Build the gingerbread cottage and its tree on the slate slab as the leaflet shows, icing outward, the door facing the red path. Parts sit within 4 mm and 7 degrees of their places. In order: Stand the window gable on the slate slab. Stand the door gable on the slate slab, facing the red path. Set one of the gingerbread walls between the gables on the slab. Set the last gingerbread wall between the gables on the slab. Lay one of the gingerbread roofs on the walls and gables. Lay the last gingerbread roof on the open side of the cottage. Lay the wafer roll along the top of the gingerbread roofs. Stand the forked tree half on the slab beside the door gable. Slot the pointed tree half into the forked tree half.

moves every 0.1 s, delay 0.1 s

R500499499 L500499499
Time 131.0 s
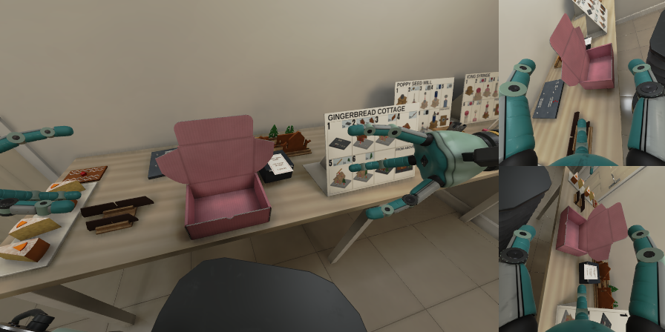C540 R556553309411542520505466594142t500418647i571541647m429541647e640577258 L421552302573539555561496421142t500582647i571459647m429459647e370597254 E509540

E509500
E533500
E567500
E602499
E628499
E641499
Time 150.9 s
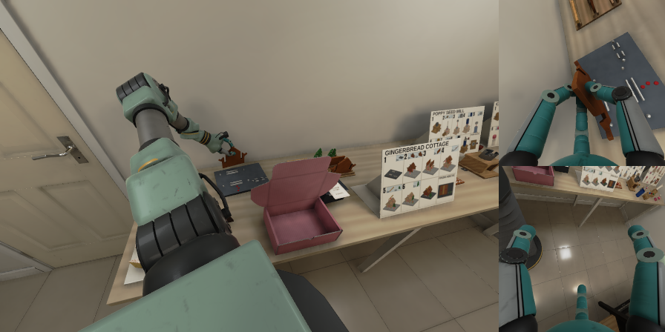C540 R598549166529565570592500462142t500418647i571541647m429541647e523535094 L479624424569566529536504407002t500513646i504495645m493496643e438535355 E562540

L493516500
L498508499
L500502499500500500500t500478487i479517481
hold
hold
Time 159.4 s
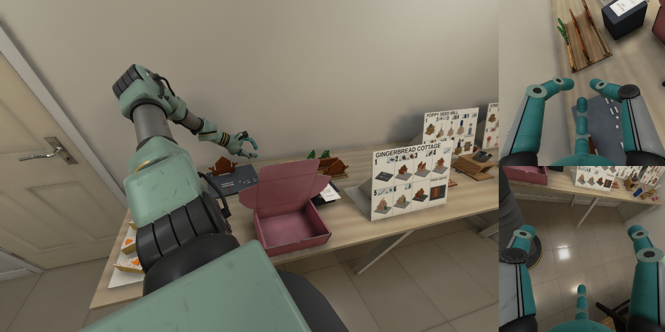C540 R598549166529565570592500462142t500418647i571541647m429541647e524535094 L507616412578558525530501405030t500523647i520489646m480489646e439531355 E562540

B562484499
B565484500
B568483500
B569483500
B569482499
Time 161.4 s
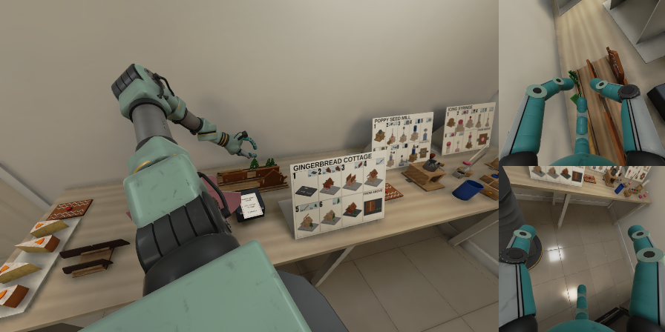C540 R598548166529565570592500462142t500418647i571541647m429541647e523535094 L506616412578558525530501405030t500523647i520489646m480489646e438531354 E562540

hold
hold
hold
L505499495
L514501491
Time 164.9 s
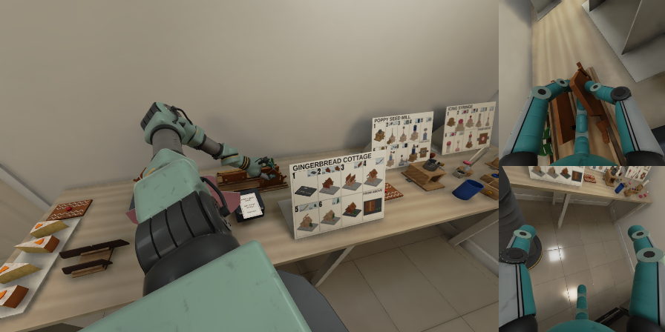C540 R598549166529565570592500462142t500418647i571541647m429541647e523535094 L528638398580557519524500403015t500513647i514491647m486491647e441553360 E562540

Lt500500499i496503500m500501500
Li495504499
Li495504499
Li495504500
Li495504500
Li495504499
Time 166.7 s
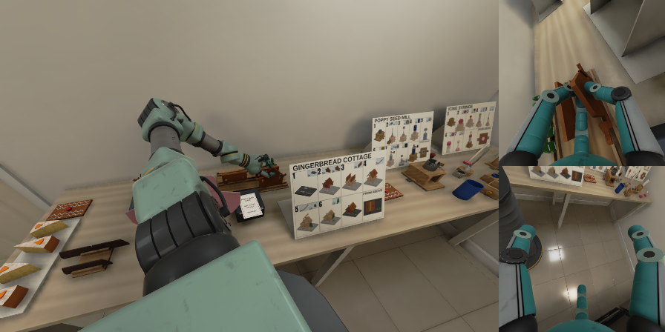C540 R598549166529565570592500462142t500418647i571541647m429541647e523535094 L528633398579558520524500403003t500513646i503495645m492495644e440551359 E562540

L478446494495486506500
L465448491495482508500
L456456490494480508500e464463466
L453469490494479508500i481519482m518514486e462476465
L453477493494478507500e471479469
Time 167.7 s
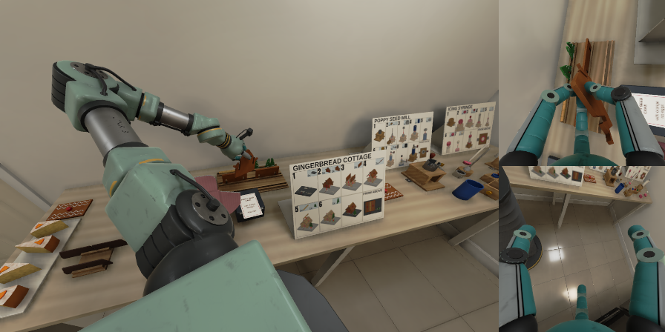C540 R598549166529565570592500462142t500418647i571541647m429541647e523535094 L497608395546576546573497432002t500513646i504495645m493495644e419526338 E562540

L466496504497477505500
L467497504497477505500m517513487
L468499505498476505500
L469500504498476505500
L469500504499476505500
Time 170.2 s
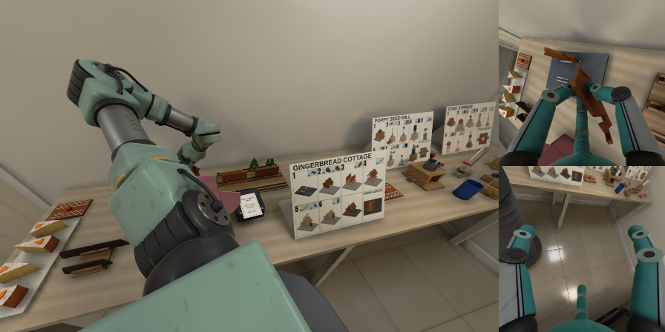C540 R598549166529565570592500462142t500418647i571541647m429541647e523535094 L431614391437573526550513586002t500513646i504496645m492496644e424526343 E562540

L470505489504477505500
L468504488504477505500
L466504488504477505500
L463505487504477505500e497508501
L460506487504477506500e496509500
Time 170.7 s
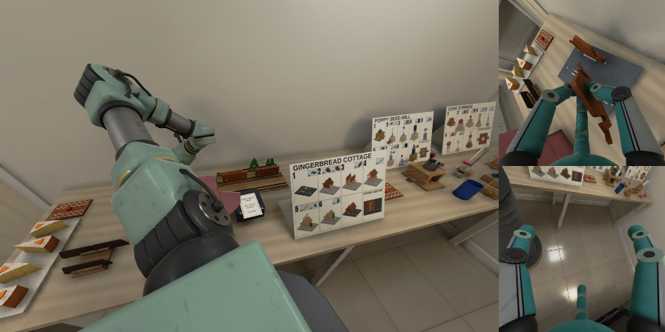C540 R598549166529565570592500462142t500418647i571541647m429541647e523535094 L416616385426567505516510598002t500513646i504496645m492496644e425529345 E562540

L456507486504478506500e495511500
L451510486504478506500
L449513486504479506500
L454518488504481506500t501475484m512513490
L463522490503484505500
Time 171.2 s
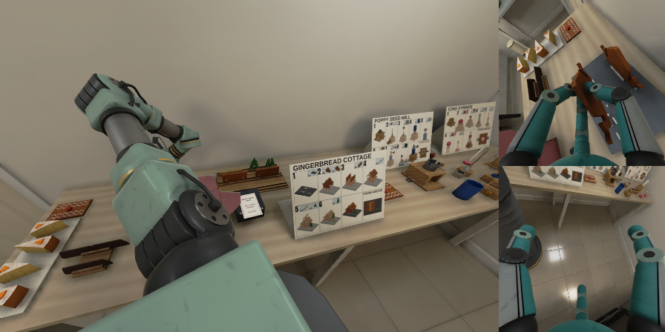C540 R598549166529565570592500462142t500418647i571541647m429541647e523535094 L394622378422560481479503598002t500513646i504496645m492496644e423535345 E562540

L477522494502489504500
L488519497501492503500
L497511499
hold
hold
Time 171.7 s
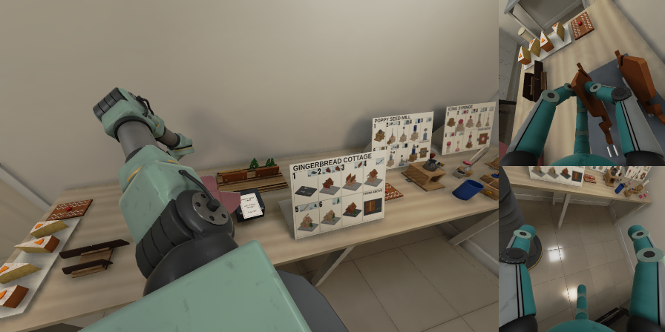C540 R598549166529565570592500462142t500418647i571541647m429541647e523535094 L388629377422557473468501595002t500513646i504496645m492496644e425542349 E562540

hold
Lt501475484i486522484m511513491
L500499499
hold
L500500497500501499500
L500500496499502499500
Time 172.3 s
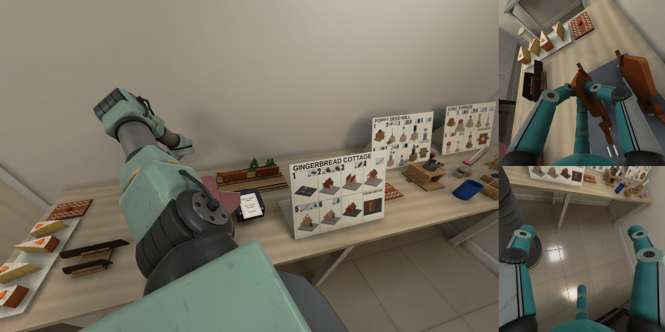C540 R598549166529565570592500462142t500418647i571541647m429541647e523535094 L388630376422557473468501595002t500513646i504496645m492496644e425542349 E562540

L500500494499503499500
L500501496499503499500
L500502497
L500504499
L500505499
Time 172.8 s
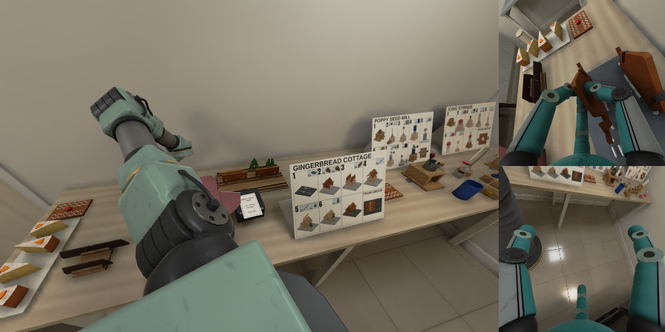C540 R598549166529565570592500462142t500418647i571541647m429541647e523535094 L388631375422558475471502596002t500513646i504496645m492496644e425541348 E562540

L500505499
L500505499
L500505499t501474483
L500505499
L500505499
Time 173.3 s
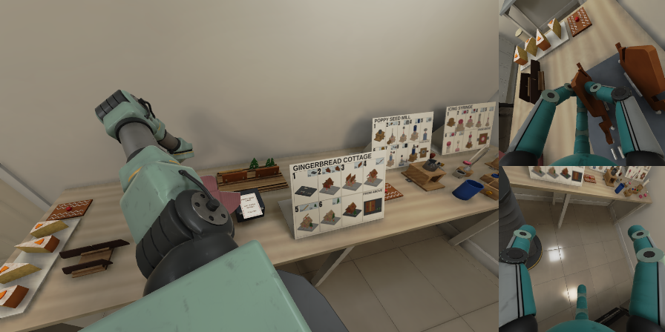C540 R598549166529565570592500462142t500418647i571541647m429541647e523535094 L388634375422558475471502596002t500513646i504496645m492496644e426543349 E562540

L500505500
L501505500
L501505500
L501505499t501474483m510514491
L500505499
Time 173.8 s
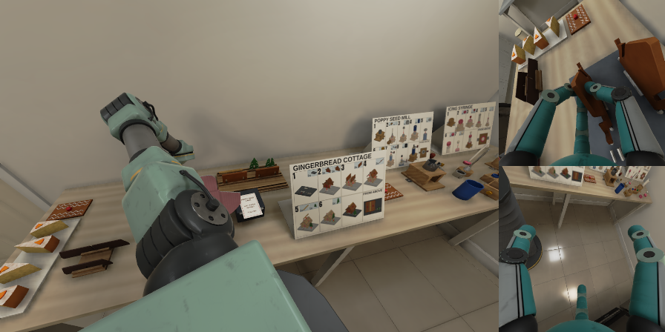C540 R598549166529565570592500462142t500418647i571541647m429541647e523535094 L388636375422558475471502596002t500513646i504496645m492496644e427545350 E562540

L500498499
hold
hold
hold
hold
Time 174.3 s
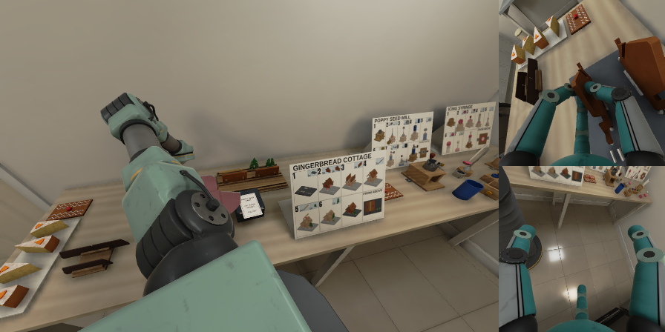C540 R598549166529565570592500462142t500418647i571541647m429541647e523535094 L388636375422558475471502596002t500513646i504496645m492496644e427545350 E562540

hold
L500499499t501481489i489515490m508508495
L500499499t500494497i497505497m502503498
Lt500501500i501500500m499500500
Lt500502500i502499500m498499500
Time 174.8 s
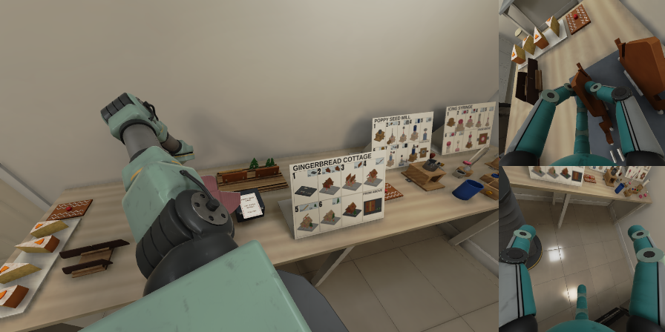C540 R598549166529565570592500462142t500418647i571541647m429541647e523535094 L388636375422558475471502596004t500514646i505495646m492496645e427545350 E562540

Lt500503500i503499500m497499500
Lt500503499i505498500m496498500
Lt500505500i511495501m494496501
Li510496501
Lt500500501i507497501m496497502
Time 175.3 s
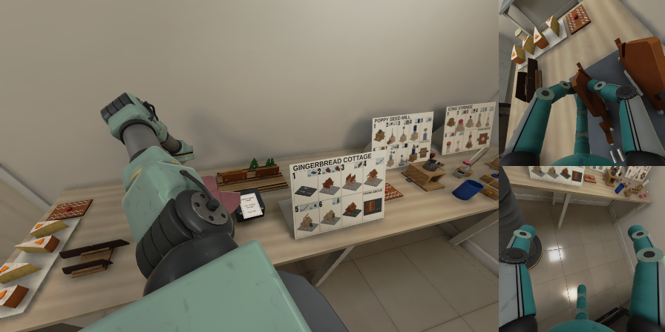C540 R598549166529565570592500462142t500418647i571541647m429541647e523535094 L388636375422558475471502596020t500521646i514491646m485492645e427545350 E562540

Lt500499500
Li501500500
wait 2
L500493499t500502500i502499500m498499500
L500487499
L500477499t500502500i502499500m498499500
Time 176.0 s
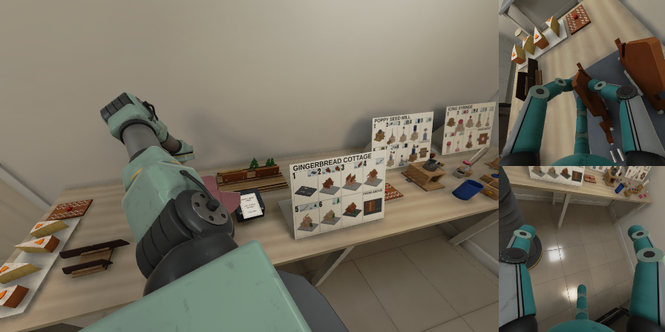C540 R598549166529565570592500462142t500418647i571541647m429541647e523535094 L388635375422558475471502596024t500520646i517490646m483490647e426545350 E562540

L501470500
L501463501497502498500
L503461504494504496500
L510465512490508492500
L518472521487511490500
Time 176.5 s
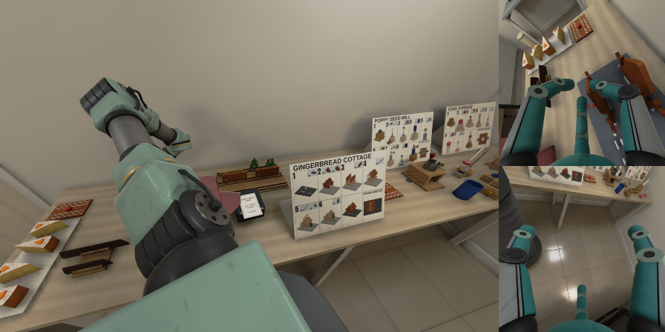C540 R598549166529565570592500462142t500418647i571541647m429541647e523535094 L389621377424560475475509597028t500522646i519489646m481489647e424534345 E562540

L525482526486513488500e506496504
L528491525485514488500e508502507
L528498520486514488500e507505507
L526500516486515489500e508503507
L525501512486515489500e506503505
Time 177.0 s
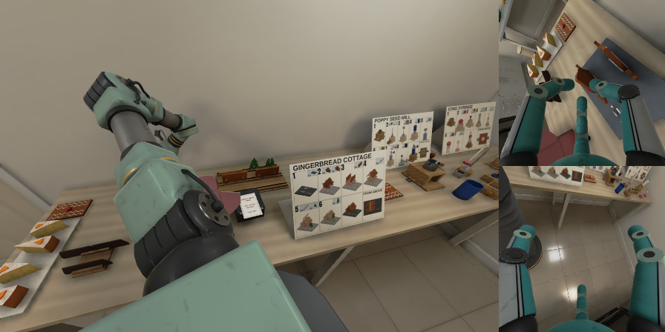C540 R598549166529565570592500462142t500418647i571541647m429541647e523535094 L400617387430568477499532595028t500522646i519489646m481489647e427533347 E562540

L524501509486516488500
L523502506487516488500
L521501504488516488500
L521501502488516489500
L520500501488516489500
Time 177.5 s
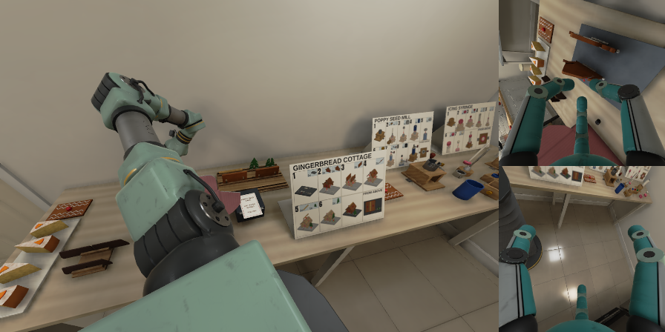C540 R598549166529565570592500462142t500418647i571541647m429541647e523535094 L411618390437575478528547584028t500522646i519489646m481489647e428533349 E562540

L520500500488517489500
L519500499489517489500
L519501499489518489500
L519501498490518489500
L519501499490518489500
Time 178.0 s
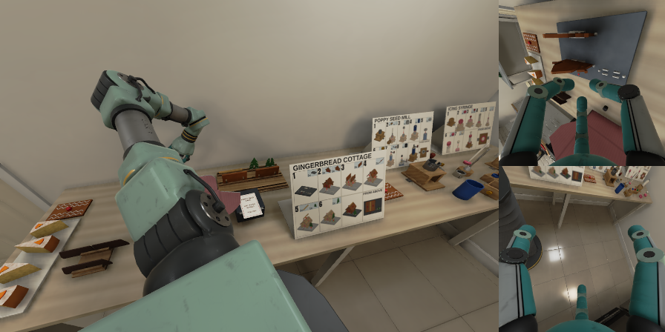C540 R598549166529565570592500462142t500418647i571541647m429541647e523535094 L419619390445581480556553563028t500522646i519489646m481489647e428532349 E562540

L519500499490518489500
L519500499490519489500
L519500498491519489500e496500497
L519500499492519489500e495501497
L519500499492519489500
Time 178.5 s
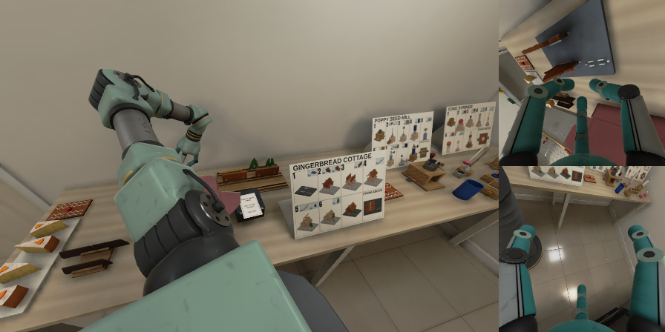C540 R598549166529565570592500462142t500418647i571541647m429541647e523535094 L428620390454587483579549537028t500522646i519489646m481489647e427532348 E562540

L519500499492520490500
L520501499493520490500
L520501499493520490500
L520500500494520490500
L520500500494521491500
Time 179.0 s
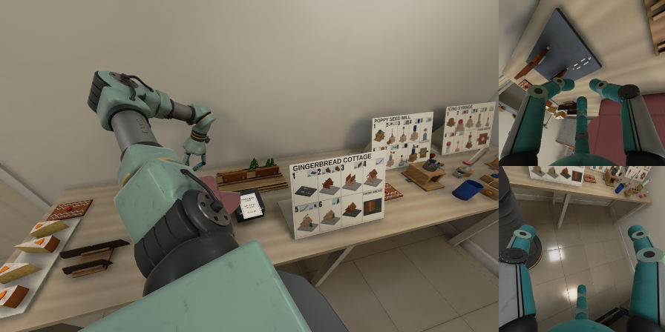C540 R598549166529565570592500462142t500418647i571541647m429541647e523535094 L437621391462592486592539506028t500522646i519489646m481489647e427532347 E562540

L521500501494521491500
L521501501494521491500
L521501501495521491500
L522501501496521491500
L522500502496521491500e499506501
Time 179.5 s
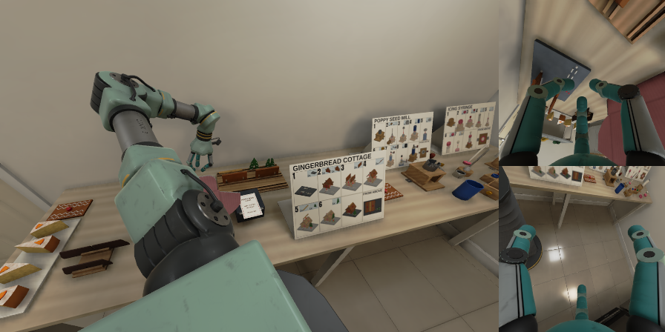C540 R598549166529565570592500462142t500418647i571541647m429541647e523535094 L446622391471595489593525473028t500522646i519489646m481489647e427532348 E562540

L523501502496521491500
L523501503496522491500
L523501504497522491500
L524501505498522492500
L525501506499522492500
